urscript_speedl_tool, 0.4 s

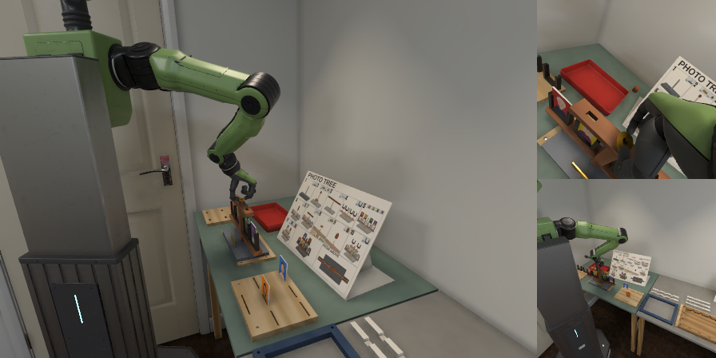R -110 372 1000, -12 99 -1, 83 11 55, 12, tips 17 27 108, 18 63 108, 6 45 62, -10 43 56. Base. Camera 558, -1 28 96, 100 3 0

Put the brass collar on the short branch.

speedl(in_tool([-0.001, 0.003, 0.009, 0.00, 0.00, -0.08]), a=5)
rq_move(255)
set_thumb([0.000, 0.000, 0.000])
set_index([0.000, 0.000, 0.000])
set_middle([0.000, 0.000, 0.000])
set_ring([0.000, 0.000, 0.000])
set_base([0.000, 0.000, 0.000])
